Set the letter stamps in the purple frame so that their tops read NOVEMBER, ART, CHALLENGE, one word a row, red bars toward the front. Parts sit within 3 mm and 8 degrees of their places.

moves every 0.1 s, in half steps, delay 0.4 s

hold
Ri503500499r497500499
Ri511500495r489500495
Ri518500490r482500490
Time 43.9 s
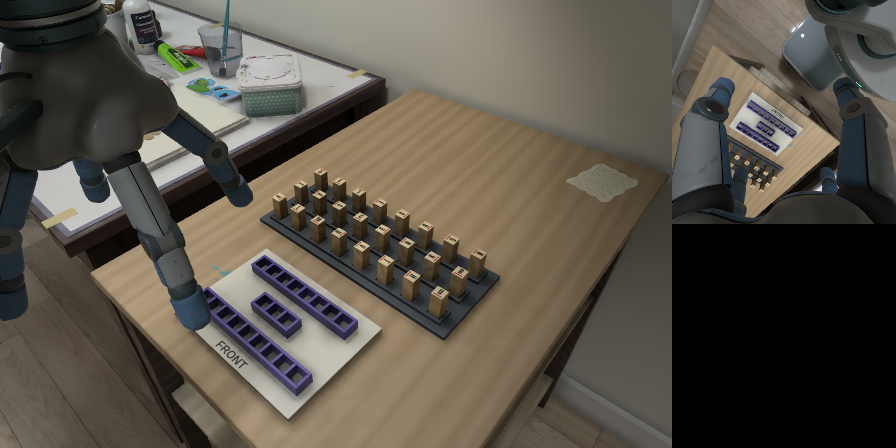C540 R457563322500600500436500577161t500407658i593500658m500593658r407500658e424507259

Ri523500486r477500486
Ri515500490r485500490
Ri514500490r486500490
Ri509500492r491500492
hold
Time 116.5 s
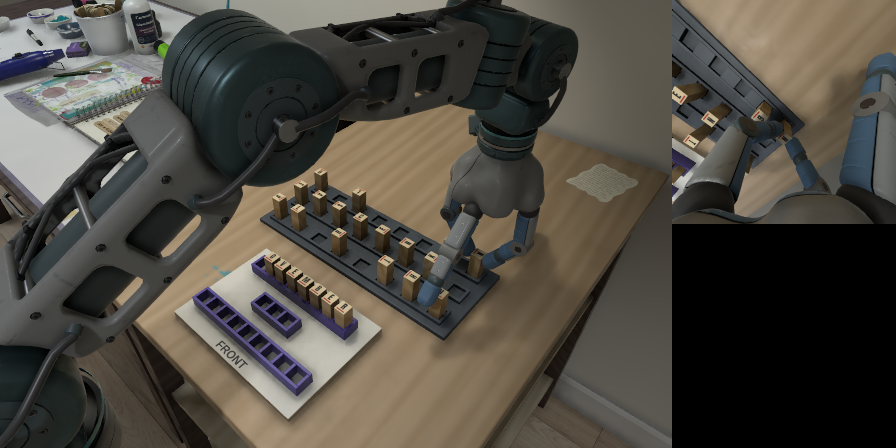C540 R543612366500600500573500432012t500485658i624500638m500516659r376500638e483537328

R500478500t500509496i493500505r507500505
R500452500i493500505r507500505
R498432501i493500505r507500505
R484436501498490501500i493500505m500484492r507500504
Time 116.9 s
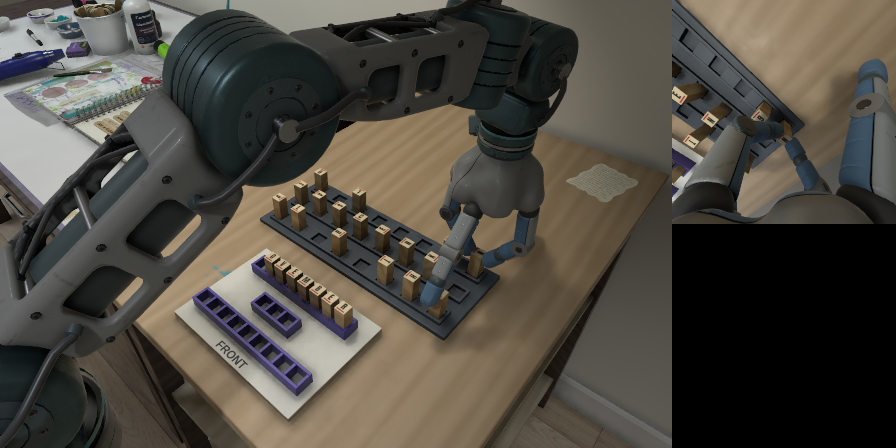C540 R543611366500600500573500432010t500486657i617500645m500515657r385500645e483537328

R463456502498478501500i496500503r507500504
R431478505500458500500i499500500r506500503
R403492503500442500500i503500498r506500503
R388498503500432500500
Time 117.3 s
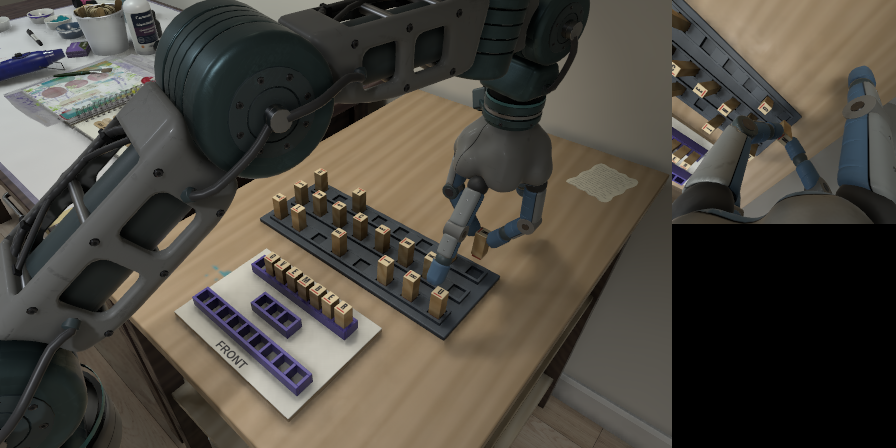C540 R543601366500600500574500432010t500486657i608500651m500515657r393500651e482535328

R387500505499430502500
R389500505499430502500e442462464
R389500505499432502500e446468463
R387498505501432502500
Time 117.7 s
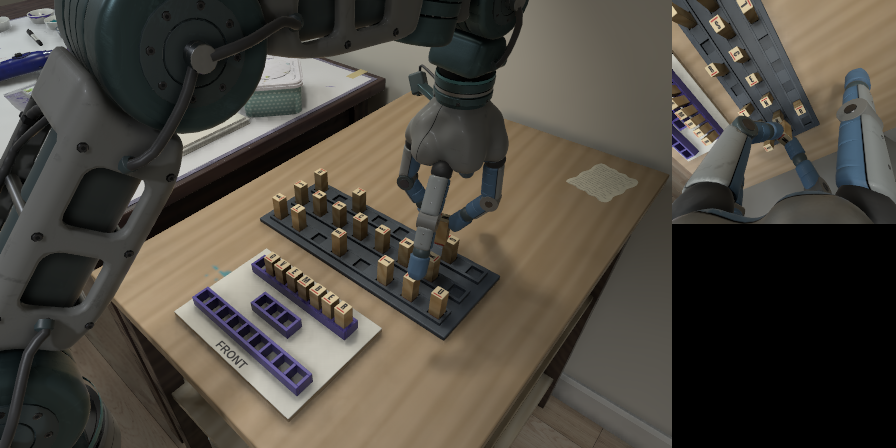C540 R527597367501600500592499461009t500486657i607500652m500514657r400500655e472524324

R388498507501430502500
R388500507499430502500
R391500506499434502500
R406500506499442502500
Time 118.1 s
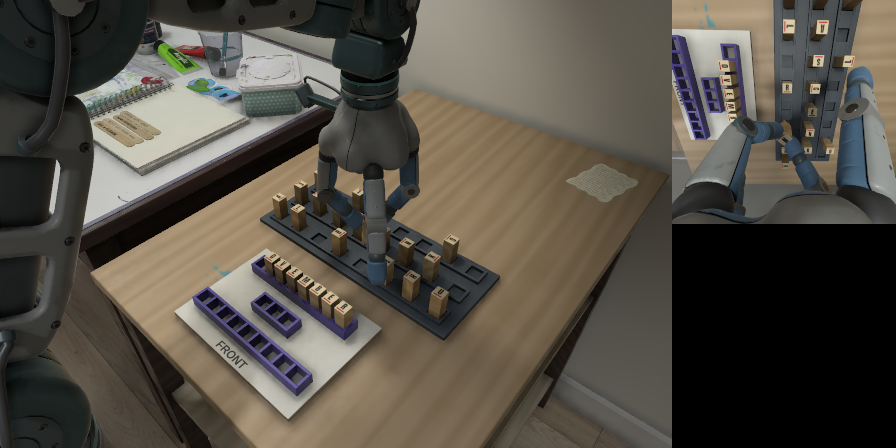C540 R503597368501600500599499511009t500486657i608500651m500514657r401500655e458515316

R424500505499454502500
R451504504499470502500
R471510502501482502500
R488524501
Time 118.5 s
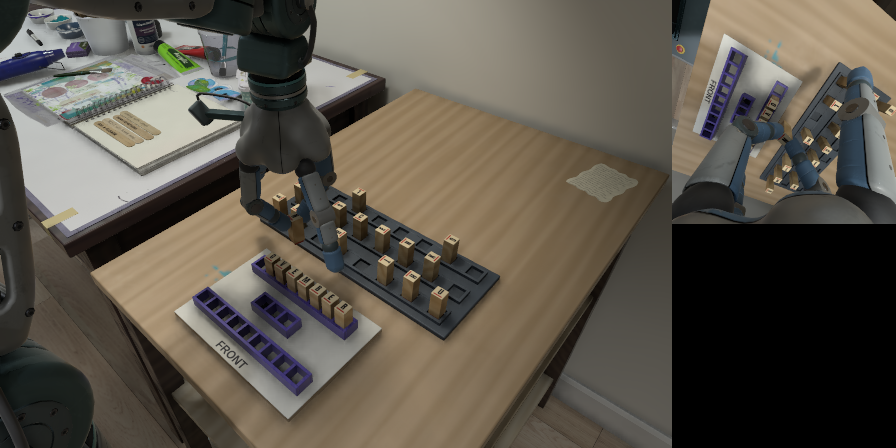C540 R480597369501600500582499557008t500486657i608500651m500513657r401500655e447510309

R496534501
R500534500
R500524500500500500500
R500512500
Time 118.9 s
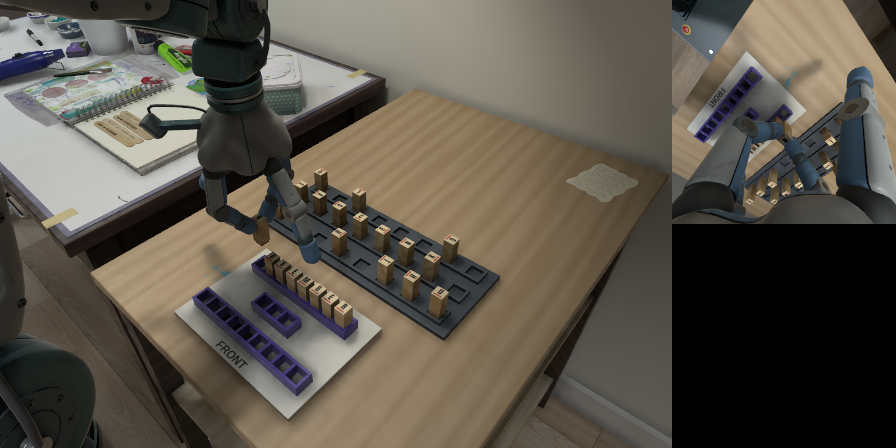C540 R470598370500600500568500573008t500486657i608500651m500513657r401500655e444508307

R500504500
hold
hold
Rt500507497i502500498m500486492r493500496
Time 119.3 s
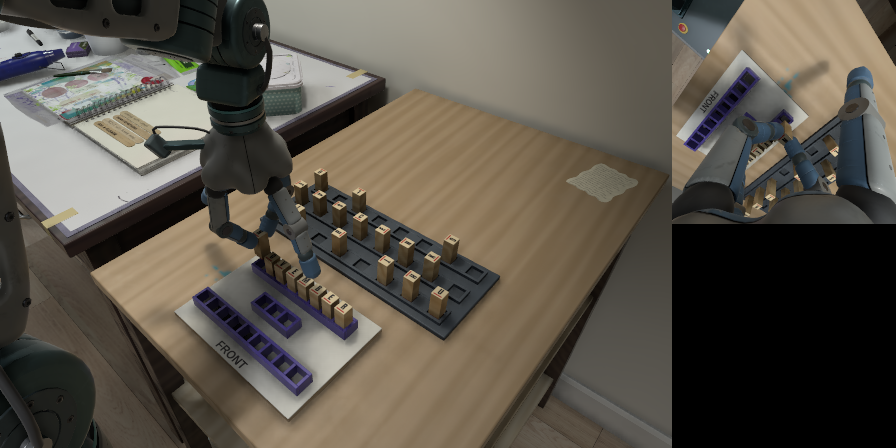C540 R470604370500600500568500573008t500486657i608500651m500513657r401500655e444509309

hold
hold
Ri502500498r493500496
Rt500508496i502500498r494500496
Ri502500498r494500496
